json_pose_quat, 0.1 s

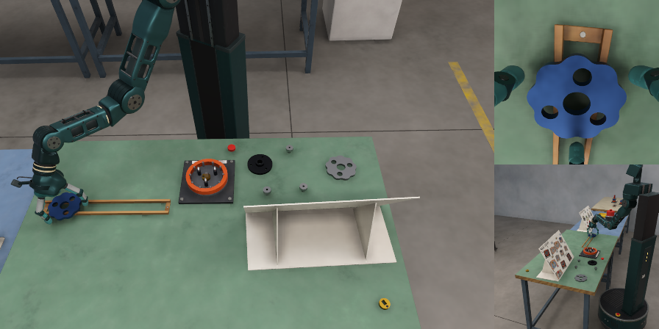R 613 -94 829, 0 0 -100, -100 -9 0, 115, tips 0 -66 152, 57 33 153, -57 33 153. Base. Camera 898 802 1859, -53 -35 -77, -51 86 -4
{"arm": {"position": [0.613, -0.094, 0.829], "rotation": [0.001, 0.738, -0.675, 0.000], "gripper": 0.115, "thumb": [0.000, -0.066, 0.152], "index": [0.057, 0.033, 0.153], "middle": [-0.057, 0.033, 0.153]}, "base": [0.000, 0.000, 0.000]}

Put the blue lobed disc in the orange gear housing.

{"arm": {"rotation": [0.000, 0.738, -0.675, 0.001], "gripper": 0.114, "thumb": [0.000, -0.063, 0.152], "index": [0.056, 0.033, 0.152]}, "base": [0.000, 0.000, -0.001]}
